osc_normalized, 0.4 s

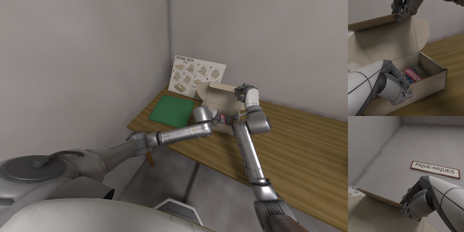R 754 -160 1052, 84 34 -43, 47 -5 88, 2, tips 17 42 134, 24 58 136, 6 61 137, -12 63 133. L 648 -98 866, 6 -38 -92, -99 11 -11, 0, tips 17 -42 134, 25 -55 136, 5 -55 135, -12 -55 131. Base. Head 17 47. Camera 130 22 1440, 65 20 -74, 29 -96 0

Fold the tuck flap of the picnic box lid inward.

[0.026, -0.008, 0.157, 0.049, 0.375, -0.003, 0.87, -0.003, -0.021, -0.004, -0.005, 0.031, -0.003, 0.006, 0.024, -0.004, -0.001, 0.030, 0.003, 0.001, -0.002, -0.001, 0.000, 0.000, 0.000, 1.00, -0.006, 0.051, 0.038, 0.007, -0.027, 0.020, -0.001, -0.021, 0.016, 0.000, 0.000, 0.000, 0.000, 0.000, 0.000, 0.000, 0.000]
